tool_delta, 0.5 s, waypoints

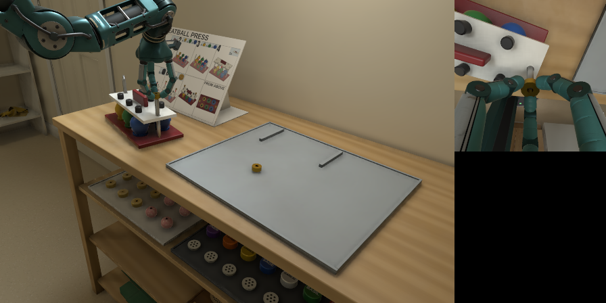R -190 314 935, 0 100 -1, 43 0 -90, 19, tips 0 -18 152, 15 9 152, -16 9 152. Base. Camera 468, 2 47 88, 100 -3 0

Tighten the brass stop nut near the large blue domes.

R499501499501501596487t500500501i499500500m501500500 B500500499
